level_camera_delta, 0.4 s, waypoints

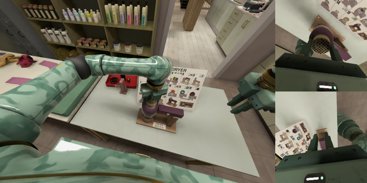R 360 306 164, -1 100 -1, -22 -1 -97, 22. L 71 409 255, 0 100 -1, 98 0 18, 57. Base. Head 12 52. Camera 641, 0 79 61, 100 0 0

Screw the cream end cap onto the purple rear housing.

R500500500 L500500499501542499490 E499500
